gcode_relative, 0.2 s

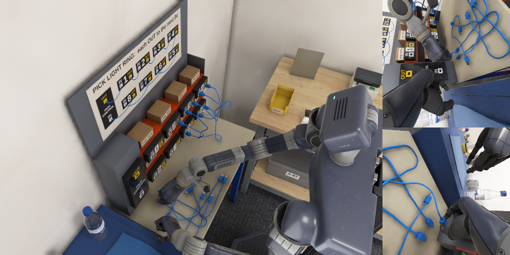R 581 130 72, 57 -2 -82, 3 100 0, 2, tips 15 35 124, 16 59 125, 7 45 63, -10 43 56, -22 42 51. L 501 299 141, 63 33 -70, -48 88 -1, 14, tips 15 -26 124, 15 -67 126, 6 -43 74, -10 -40 66, -22 -39 59. Base. Camera 194 637 1280, 30 -58 -76, -89 -46 1

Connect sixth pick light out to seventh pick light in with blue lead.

T1 G91 G1 X-0.4 Y30.7 Z-13.1 A-0.5 B0.0 C7.3 S0.1
T1 M100 (thumb) 1.0 6.4 -4.1
T1 M100 (index) 1.3 -6.2 -4.0
T2 G91 G1 X0.0 Y0.0 Z0.0 A0.0 B0.0 C0.0 S14.4
